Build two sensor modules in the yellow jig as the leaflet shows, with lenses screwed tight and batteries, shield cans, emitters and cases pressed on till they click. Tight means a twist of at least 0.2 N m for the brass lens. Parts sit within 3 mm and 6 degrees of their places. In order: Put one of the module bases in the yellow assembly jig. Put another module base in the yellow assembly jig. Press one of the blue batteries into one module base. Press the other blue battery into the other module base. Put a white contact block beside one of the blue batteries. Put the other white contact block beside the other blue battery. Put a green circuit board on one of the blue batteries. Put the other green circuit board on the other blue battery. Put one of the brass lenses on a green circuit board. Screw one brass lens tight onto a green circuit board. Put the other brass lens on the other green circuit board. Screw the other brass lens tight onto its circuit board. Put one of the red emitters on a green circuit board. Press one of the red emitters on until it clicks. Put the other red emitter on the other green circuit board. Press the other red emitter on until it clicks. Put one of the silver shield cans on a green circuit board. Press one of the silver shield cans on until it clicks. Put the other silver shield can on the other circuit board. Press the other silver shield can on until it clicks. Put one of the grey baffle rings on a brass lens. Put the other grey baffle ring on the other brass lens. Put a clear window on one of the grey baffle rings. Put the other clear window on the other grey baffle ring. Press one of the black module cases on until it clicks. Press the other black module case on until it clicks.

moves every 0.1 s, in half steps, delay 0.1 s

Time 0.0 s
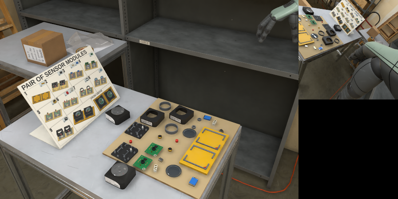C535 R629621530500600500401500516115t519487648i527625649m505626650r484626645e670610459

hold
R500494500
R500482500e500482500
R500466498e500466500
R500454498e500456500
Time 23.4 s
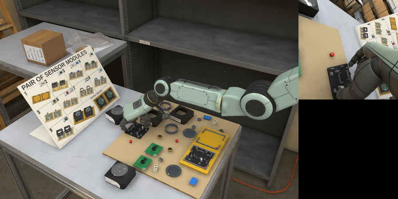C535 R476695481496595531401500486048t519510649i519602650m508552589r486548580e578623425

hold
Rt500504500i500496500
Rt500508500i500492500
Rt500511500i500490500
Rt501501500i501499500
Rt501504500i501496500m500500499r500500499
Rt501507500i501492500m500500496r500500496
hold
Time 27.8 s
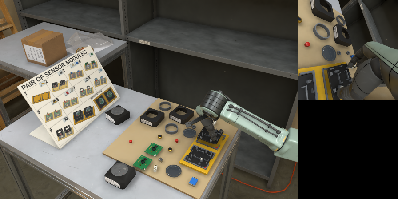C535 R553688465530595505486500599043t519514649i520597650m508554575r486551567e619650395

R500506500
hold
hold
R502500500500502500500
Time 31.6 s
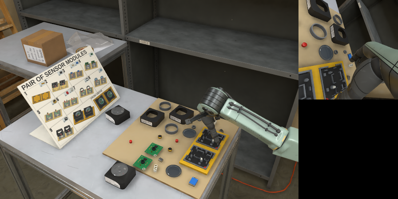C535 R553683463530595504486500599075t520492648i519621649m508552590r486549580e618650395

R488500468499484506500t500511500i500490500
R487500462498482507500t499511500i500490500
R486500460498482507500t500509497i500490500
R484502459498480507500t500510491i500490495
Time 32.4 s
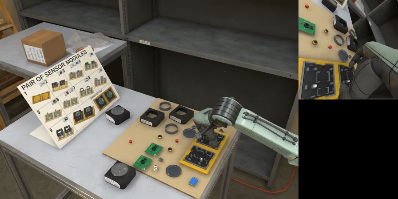C535 R546684448519598510461498592033t521520634i521593639m508552590r486549580e629651389

R484502459496482507500t501508497i502491497
R484500459496480507500t501509499i501494499
R484500459496480507500i500495500
R484500459496480507500t500505500i500496500
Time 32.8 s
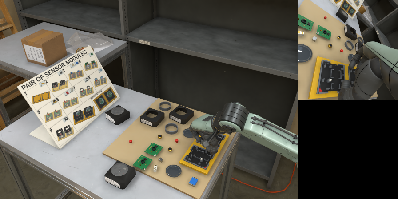C535 R542684439513599510448498585020t522529629i523583630m508552590r486549580e633652387

R484500459496480507500t499500500
R484500459496480507500t499500500
R484502461494480508500t500497500
R484506459494480508500t501502499i501496499m500500499r500500499
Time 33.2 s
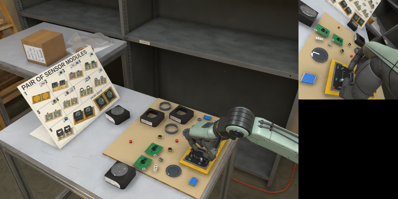C535 R537684428505600508434497575014t522532629i523579630m508552590r486549580e638652386

R484510459494482508500t500501500i500499500m500501500r500499500
R484516461495482505500t500502499i500498499m500501500
R485524464495482505500t500501500i500502500m500500501r500500501
R489528470495486505500
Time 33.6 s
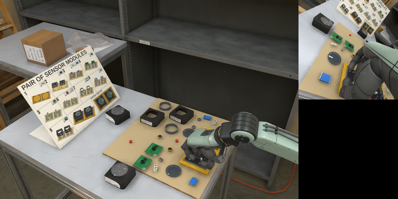C535 R534686420500600505425497566013t522533629i523577630m508553589r486548580e641651385

R493530479495490503500
R495532487496492501500
R498526492
R500520498
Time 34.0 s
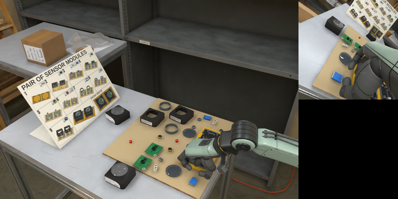C535 R531693415498600502419497559012t522534628i524579630m508553590r486548580e643651385

R500514500500500502500
R500508500
R500504500
hold
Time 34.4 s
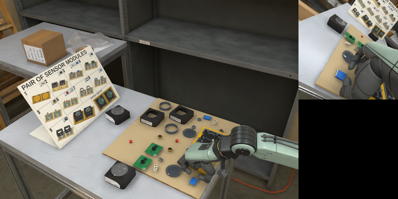C535 R531696415497600502419496559012t522534628i524579630m508553590r486548580e644651385

hold
hold
R496502493
R490506486
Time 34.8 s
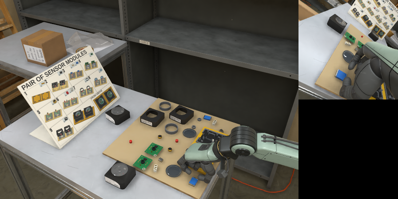C535 R531696414497600502419496559012t522534628i524579630m508553590r486548580e644651385

R493512489
R497516497
R500516500
R500514502
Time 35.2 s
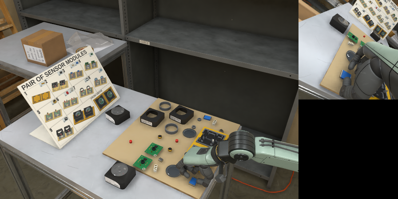C535 R530699413497600502419496559012t522534628i524579630m508553590r486548580e643651385

hold
hold
hold
Rt500503500i500497500
Rt500505500i500496500
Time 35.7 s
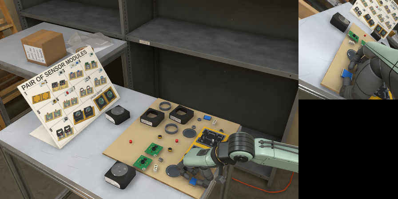C535 R530701413497600502419496559012t522534629i524579630m508553590r486548580e643651385

Ri500496500
Ri500496500
Ri501496500
Rt500498500i500499500m500500499r500500499
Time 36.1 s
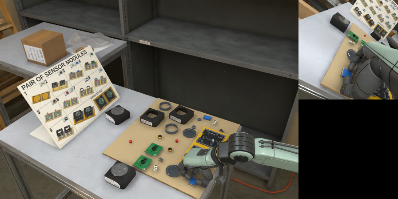C535 R530700413497600502419496559006t522538629i524574631m508553590r486548580e643651385

Rt500500498i500498498m500500497r500500497
Rt500503497i500496497m500499496r500500496
Rt501506498i501494498m500500496r500500496
Rm500500496r500500496
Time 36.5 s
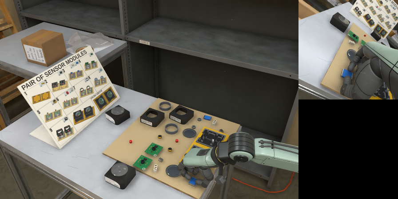C535 R530701413497600502419496559006t522537628i524574630m508552586r486548577e643651385

Rm500500496r500500497
Rm500500496r500501497
Rt500506498m500500496r500501497
Rm500500496r500501497
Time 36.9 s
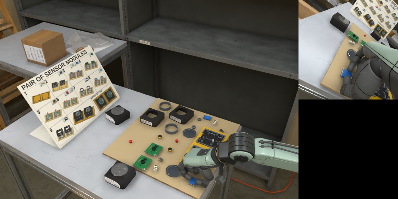C535 R530701413497600502419496559006t522537629i524573631m508552581r486549572e643651385

R500496500
R500488500m500501497r500501497
R501474506
R506460515
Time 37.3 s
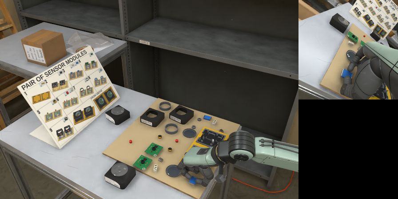C535 R530699413497600502419496559007t522537629i524573631m508553577r486550569e643651385

R510456535m500501499r500501499
R517462560
R522476581
R524490591
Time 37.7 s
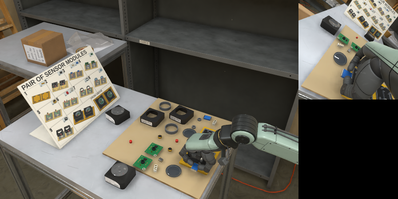C535 R533690423497600502419496559007t522537629i524573631m508554576r486551568e643651384

R523502585
R519514569
R513518546
R508518523
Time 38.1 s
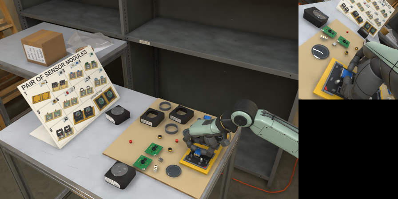C535 R538691440497600501419497559007t522537629i524573631m508554576r486551568e640651384

R502512508
hold
R500502500
hold
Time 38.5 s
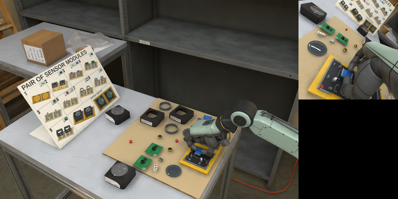C535 R538694442497600502419497559007t522537629i524573631m508554576r486551568e640651384

hold
R501500498500502500500
R503504495
R501506498500502500500
R500508500
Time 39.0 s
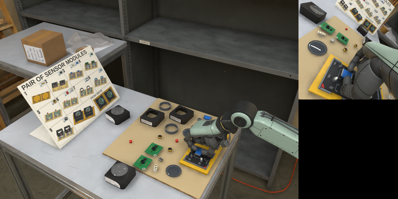C535 R539694441497600502420497559007t522537629i524573631m508554576r486551568e641651383

R500510500
R500510500
hold
R502502500
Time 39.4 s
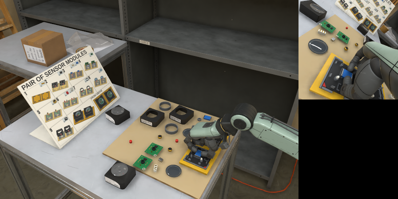C535 R539696441497600502420497560007t522538629i524573631m508554576r486551568e641651383

hold
hold
R500506500t501508497i501492496m500500501
R500510500t502517492i503484491m500499502r500499502
R500514500t503526486i505476485
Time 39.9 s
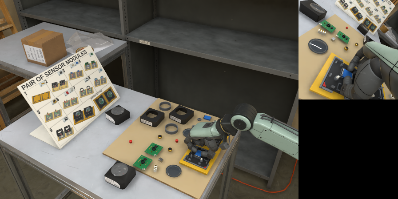C535 R539696441497600502420496560007t522538628i524573631m508554577r486551568e641651383

R500518500t504528484i506474483r500500501
R500520500m500501499r500501499
R500522500
R500524500r500501499
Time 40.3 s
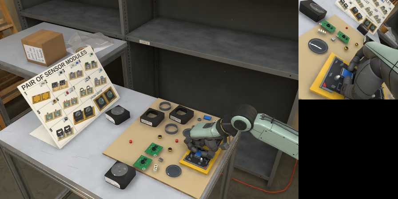C535 R539697442497600503420496560007t522538628i524573630m508554577r486551569e641651383

Rm500500499r500500499
hold
hold
R502518500
R502512500
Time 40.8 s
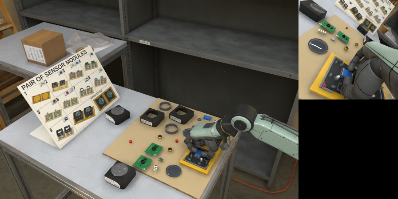C535 R539697442497600503420496560007t522538628i524573630m508554576r486552567e641651383

R500508500
R500502500
hold
R500502500
hold
